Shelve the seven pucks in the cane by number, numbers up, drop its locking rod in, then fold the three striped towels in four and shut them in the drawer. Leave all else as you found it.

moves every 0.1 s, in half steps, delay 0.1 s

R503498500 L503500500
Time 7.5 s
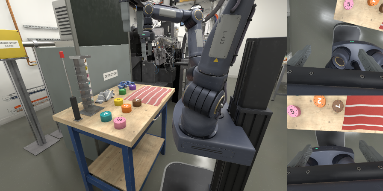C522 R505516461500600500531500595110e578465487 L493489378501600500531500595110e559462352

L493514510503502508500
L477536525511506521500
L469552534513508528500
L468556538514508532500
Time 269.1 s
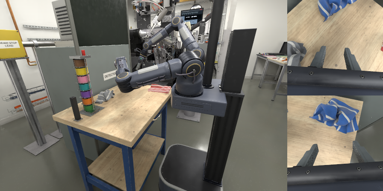C522 R483556585457590508515498599080e573461561 L455577535497581558599495513042e476546426

L466540567512504505500e514522562
L465540568512504505500e518520566
L465542568512504505500
L467538565512504505500
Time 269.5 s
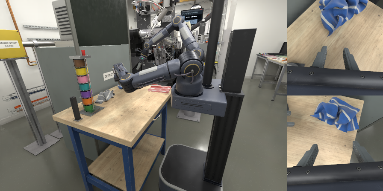C522 R484556585457590508515499599080e573461561 L448586549496577564600498509037e479550439

L479522541
L493506513503500503503
hold
hold
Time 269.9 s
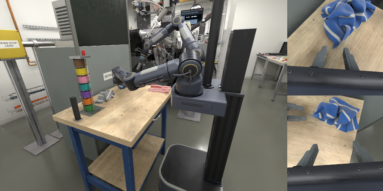C522 R484556585457590508515499599080e573461561 L443592559496573568600500507037e482551449

L501496499500500500496
hold
hold
L501498499501500501506
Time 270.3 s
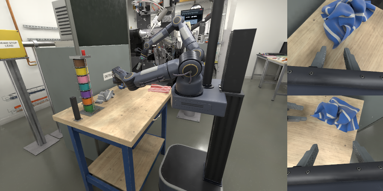C522 R484556585457590508515499599080e573461561 L443592559496573568600500506040e482551449

hold
hold
L503498497
hold
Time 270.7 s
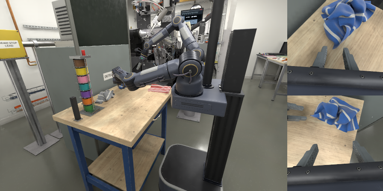C522 R484556585457590508515499599080e573461561 L443592559495573568600500506036e482551449

hold
hold
L500506506
L501516514
L501520517
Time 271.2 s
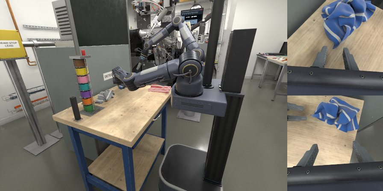C522 R484556585457590508515499599080e573461561 L443593560495573568600500506036e482552451

L501518517
L499516516
L499518516500500500500
L499518516
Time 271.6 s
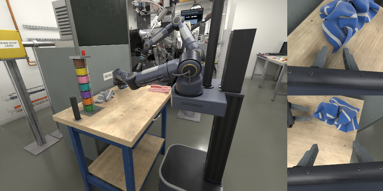C522 R484556585457590508515499599080e573461561 L442598564496573568600500506036e485552457

L502518515
L502510507
hold
R501496496
